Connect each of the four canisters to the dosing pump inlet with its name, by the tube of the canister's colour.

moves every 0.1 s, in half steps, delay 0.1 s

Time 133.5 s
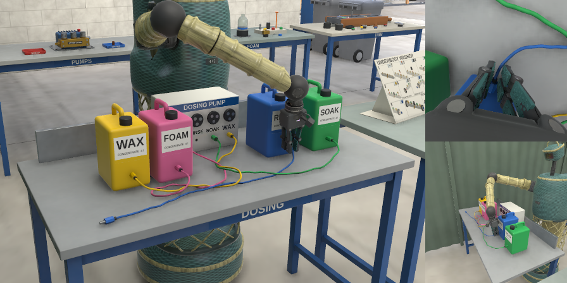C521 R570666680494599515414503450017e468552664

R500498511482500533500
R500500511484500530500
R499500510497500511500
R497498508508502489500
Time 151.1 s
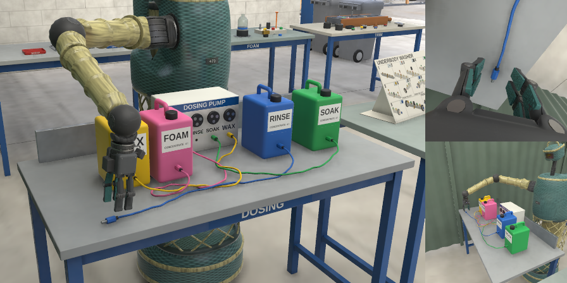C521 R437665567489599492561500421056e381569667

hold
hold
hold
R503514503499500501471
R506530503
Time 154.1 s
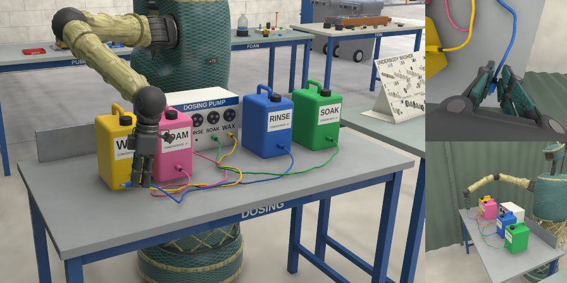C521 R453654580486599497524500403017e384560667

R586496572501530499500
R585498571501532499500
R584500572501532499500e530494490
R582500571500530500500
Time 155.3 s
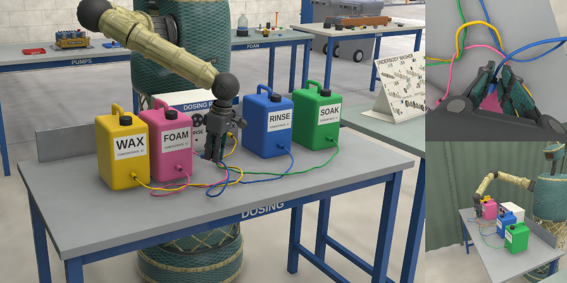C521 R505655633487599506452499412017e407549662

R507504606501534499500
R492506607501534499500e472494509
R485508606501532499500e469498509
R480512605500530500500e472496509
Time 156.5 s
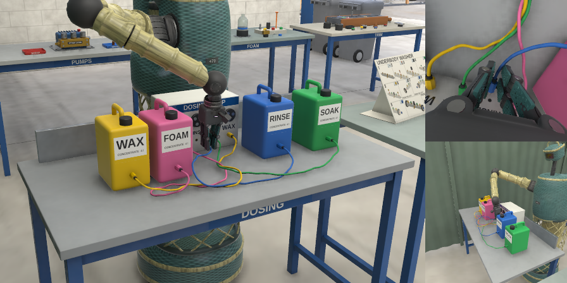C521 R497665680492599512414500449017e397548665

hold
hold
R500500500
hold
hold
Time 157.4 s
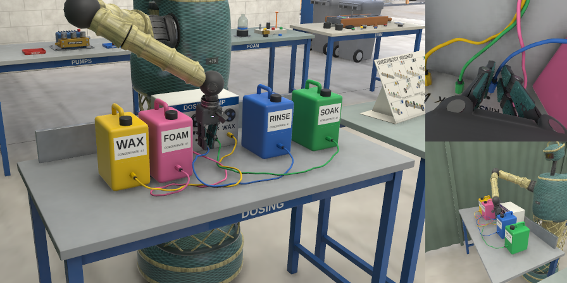C521 R493665683493599512414500448017e393548666

R494500511501500501500
R496498510
R496498510
R494500511
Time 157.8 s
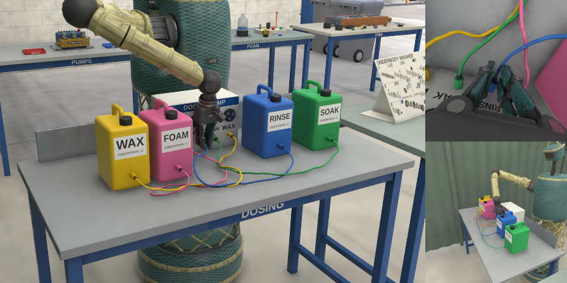C521 R492665685493599512414500449017e392548667

R492500514
R487498518
R487498518503498503500
R489500517506498503500
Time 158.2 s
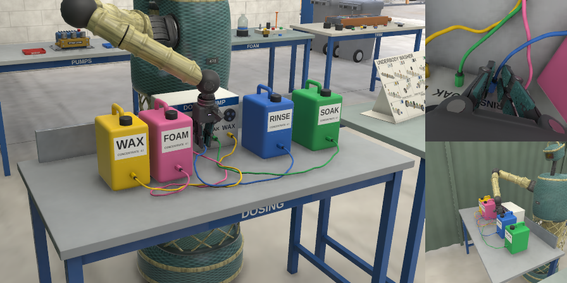C521 R491665687493599511414500449017e391548667

R489500517507498504500
R487500518
R489498517504498504500
R490498516
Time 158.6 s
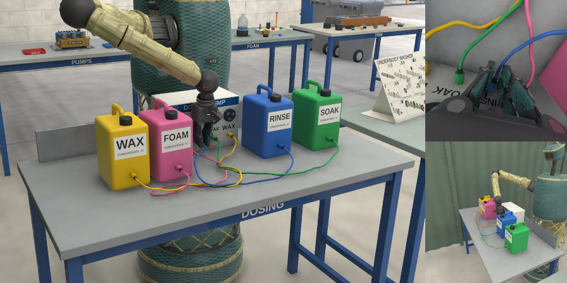C521 R490665688493599513414500449017e391548667

R489498517
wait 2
R494498506503498503500
R499498499501498501500
R500496497
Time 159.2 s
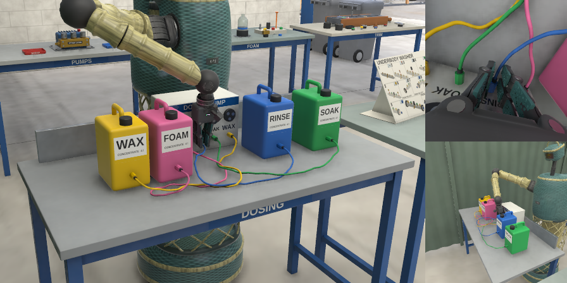C521 R490665688493599513414500449017e391548667

hold
R500496497500498503500
hold
hold
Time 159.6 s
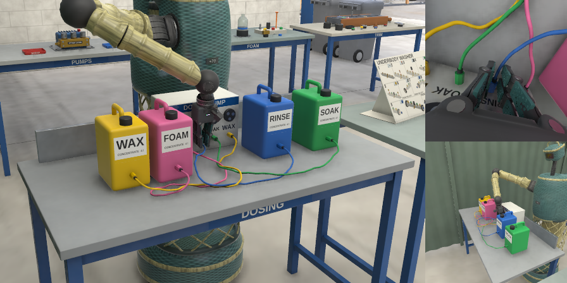C521 R490665688493599513414500449017e391548667

R500500500500500500500
hold
hold
hold
R501500501500500500512
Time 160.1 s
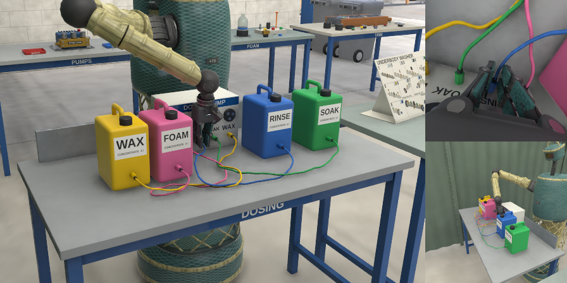C521 R490665688493599513414500449017e391548667

hold
hold
hold
R500498500
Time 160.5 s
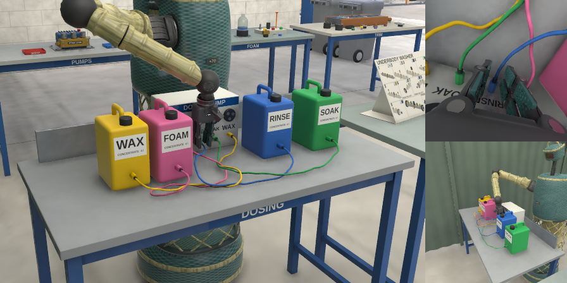C521 R490666688493599513414500449029e391548667

R500492497
R501484496500498500500
R504474493
R508466486500500500527
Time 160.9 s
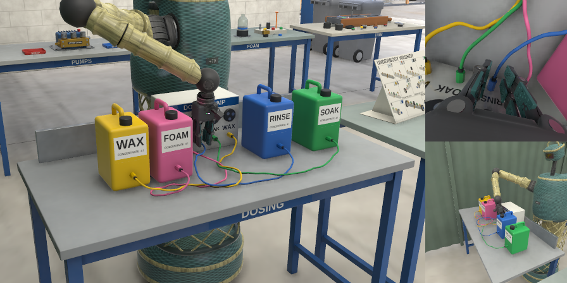C521 R490663687492599513414500448029e391548667

R517450475
R524436462
R530424453
R532422448499500501500
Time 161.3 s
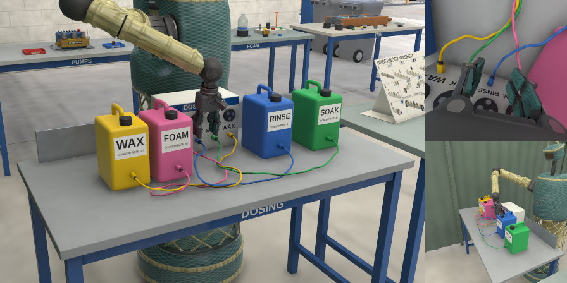C521 R495649679493599513414500449056e390541670

R530432453
R521450465e507488501
R511470480e501496501
R504490493
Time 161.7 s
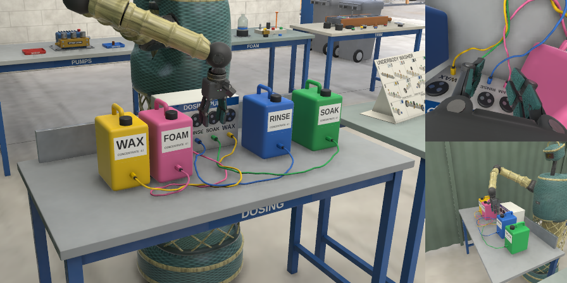C521 R500638671492599512414500449056e392538671

hold
hold
hold
hold
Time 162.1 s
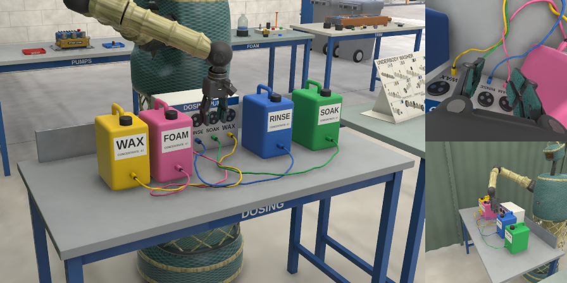C521 R500638671492599512414500449056e392537671

hold
hold
hold
hold
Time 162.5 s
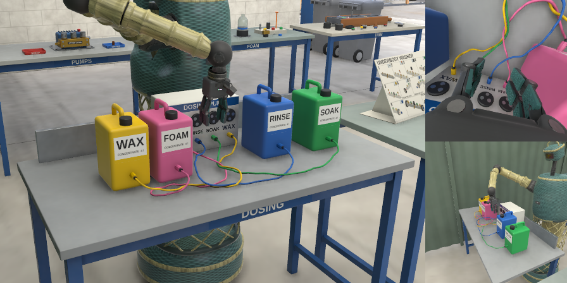C521 R500638671492599512414500449056e392537671

hold
hold
hold
hold
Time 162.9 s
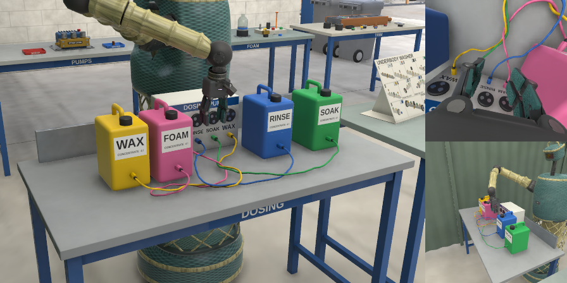C521 R500638671492599512414500449056e392537671

done
